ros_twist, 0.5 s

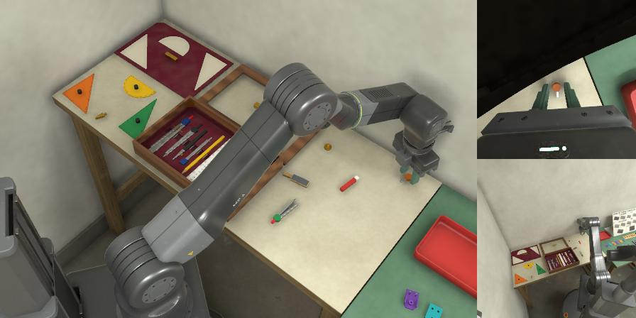R 733 167 21, 12 2 -99, 22 -98 1, 30. Base. Camera 109 -518 1148, 16 59 -79, 97 -25 0

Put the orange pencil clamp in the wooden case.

twist: {linear: {x: 0.000, y: -0.001, z: -0.006}, angular: {x: 0.01, y: 0.00, z: -0.02}}
gripper: {position: 0.000}
cmd_vel: {linear: {x: 0.000, y: 0.000}, angular: {z: 0.000}}
